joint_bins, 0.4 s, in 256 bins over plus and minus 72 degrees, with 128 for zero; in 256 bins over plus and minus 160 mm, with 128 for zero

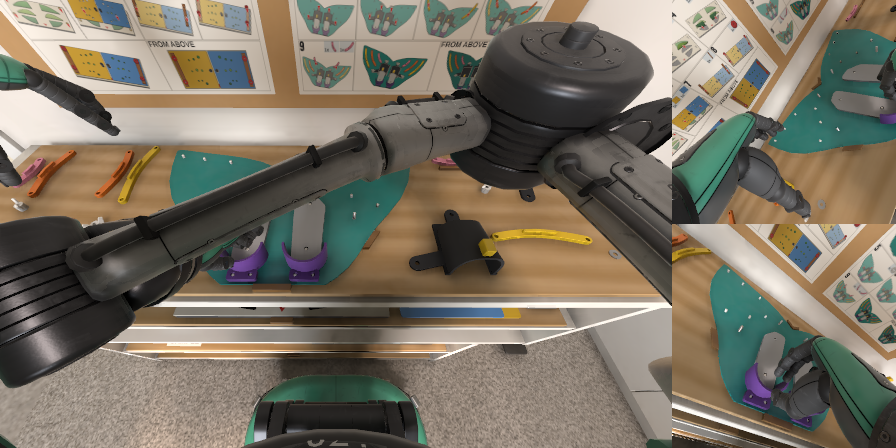R joints 105 -8 -92 112 55 -112 120, 340 149 87, 11 -1 -99, 99 -11 12, 16, tips 15 31 124, 23 62 126, 6 62 125, -10 40 65, -21 39 59. L joints 26 61 24 121 86 -100 -6, 429 349 191, 0 0 -100, -85 53 0, 96, tips 15 12 123, 21 -106 124, 4 -106 125, -13 -107 122, -28 -104 102. Torso joints 179. Base. Head 0 43. Camera 170 0 392, 58 0 -82, 0 -100 0

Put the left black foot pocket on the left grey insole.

143 158 128 147 134 154 104 86 128 122 128 128 134 128 128 134 128 128 128 129 128 128 128 128 128 128 128 128 128 128 255 128 128 128 128 128 128 128 128 128 128 128 128 128 128 128 127 128 128 128 128 128
